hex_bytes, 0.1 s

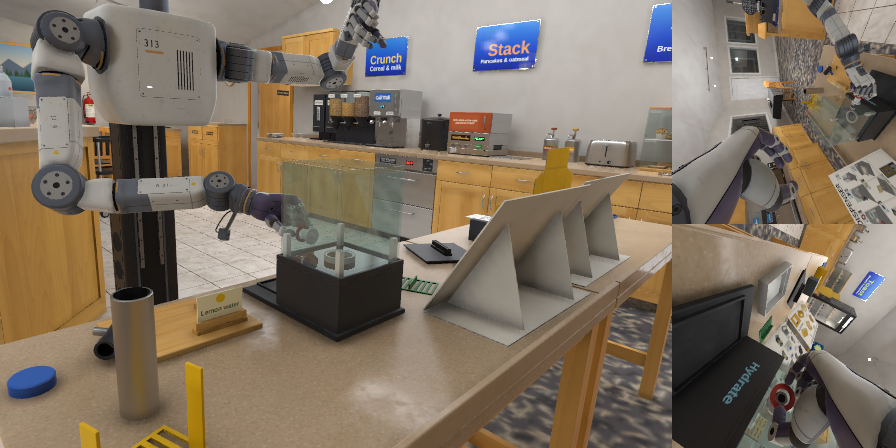R -62 251 957, 66 28 -70, 71 9 70, 20, tips 17 22 108, 17 69 108, 6 44 67, -10 41 59, -21 40 54. L 91 -182 1154, 53 65 -55, 72 0 70, 25, tips 15 -27 124, 24 -67 125, 6 -67 126, -10 -40 66, -21 -39 59. Camera 1174, 1 23 97, 100 -4 0

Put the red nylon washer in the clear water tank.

7F77FE8148057F8805F29800800800800800800800800800800800800800800800800800800800800800BDC800800800800800800800800800800800800800800800
